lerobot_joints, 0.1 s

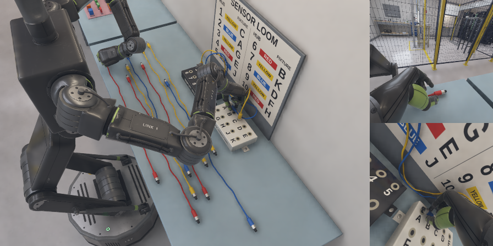R joints 66 34 -75 95 32 -81 52, 574 -175 51, 1 -25 -97, 100 4 0, 2, tips 14 37 125, 15 64 126, 7 44 74, -9 40 66, -21 39 60. L joints 94 44 -135 123 105 -98 -91, 197 342 42, -8 67 -74, 100 2 -9, 12, tips 15 -28 124, 15 -66 125, 6 -44 74, -10 -40 66, -22 -40 59. Torso joints 438. Base. Camera 95 -758 896, 26 55 -79, 91 -42 0
{"right_j1.pos": 65.6, "right_j2.pos": 34.4, "right_j3.pos": -74.7, "right_j4.pos": 94.6, "right_j5.pos": 32.1, "right_j6.pos": -80.9, "right_j7.pos": 52.3, "right_grip.pos": 2, "right_thumb_x.pos": 13.9, "right_thumb_y.pos": 36.5, "right_thumb_z.pos": 124.8, "right_index_x.pos": 15.0, "right_index_y.pos": 63.6, "right_index_z.pos": 125.9, "right_middle_x.pos": 6.5, "right_middle_y.pos": 44.1, "right_middle_z.pos": 74.3, "right_ring_x.pos": -9.5, "right_ring_y.pos": 40.3, "right_ring_z.pos": 65.6, "right_little_x.pos": -21.4, "right_little_y.pos": 39.2, "right_little_z.pos": 59.5, "left_j1.pos": 93.9, "left_j2.pos": 44.3, "left_j3.pos": -135.5, "left_j4.pos": 123.0, "left_j5.pos": 104.5, "left_j6.pos": -98.1, "left_j7.pos": -91.1, "left_grip.pos": 12, "left_thumb_x.pos": 15.0, "left_thumb_y.pos": -27.9, "left_thumb_z.pos": 124.4, "left_index_x.pos": 15.4, "left_index_y.pos": -66.1, "left_index_z.pos": 125.4, "left_middle_x.pos": 6.2, "left_middle_y.pos": -43.6, "left_middle_z.pos": 73.8, "left_ring_x.pos": -9.6, "left_ring_y.pos": -39.9, "left_ring_z.pos": 66.1, "left_little_x.pos": -21.7, "left_little_y.pos": -39.5, "left_little_z.pos": 59.1, "t1.pos": 438.5, "forward.pos": 0.0, "left.pos": 0.0, "turn_left.pos": 0.0}

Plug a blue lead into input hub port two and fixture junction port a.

{"right_j1.pos": 65.4, "right_j2.pos": 34.4, "right_j3.pos": -74.8, "right_j4.pos": 94.5, "right_j5.pos": 32.0, "right_j6.pos": -80.7, "right_j7.pos": 52.3, "right_grip.pos": 0, "right_thumb_x.pos": 14.8, "right_thumb_y.pos": 41.6, "right_thumb_z.pos": 123.4, "right_index_x.pos": 15.6, "right_index_y.pos": 59.3, "right_index_z.pos": 124.8, "right_middle_x.pos": 6.5, "right_middle_y.pos": 44.0, "right_middle_z.pos": 74.3, "right_ring_x.pos": -9.6, "right_ring_y.pos": 40.5, "right_ring_z.pos": 65.4, "right_little_x.pos": -21.0, "right_little_y.pos": 39.3, "right_little_z.pos": 58.9, "left_j1.pos": 93.9, "left_j2.pos": 44.3, "left_j3.pos": -135.4, "left_j4.pos": 123.0, "left_j5.pos": 104.5, "left_j6.pos": -98.1, "left_j7.pos": -91.1, "left_grip.pos": 13, "left_thumb_x.pos": 15.0, "left_thumb_y.pos": -28.0, "left_thumb_z.pos": 124.4, "left_index_x.pos": 15.3, "left_index_y.pos": -65.7, "left_index_z.pos": 125.3, "left_middle_x.pos": 6.1, "left_middle_y.pos": -43.9, "left_middle_z.pos": 73.9, "left_ring_x.pos": -9.7, "left_ring_y.pos": -39.9, "left_ring_z.pos": 66.1, "left_little_x.pos": -21.2, "left_little_y.pos": -39.5, "left_little_z.pos": 58.5, "t1.pos": 438.4, "forward.pos": 0.0, "left.pos": 0.1, "turn_left.pos": 0.0}
